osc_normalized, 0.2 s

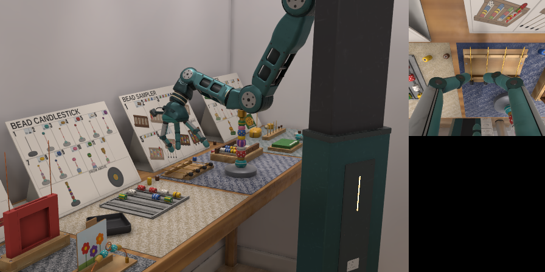R 450 215 102, -6 -4 -100, -2 -100 4, 91, tips 0 -23 153, 20 12 152, -100 58 134. Base. Camera -1124 1095 560, 83 -52 -23, -53 -85 1

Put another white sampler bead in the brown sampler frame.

[-0.149, 0.255, -0.014, 0.000, 0.000, 0.000, -0.24, 0.000, 0.000, 0.000, 0.000, 0.000, 0.000, 0.000, 0.000, 0.000, 0.000, 0.000, 0.000]
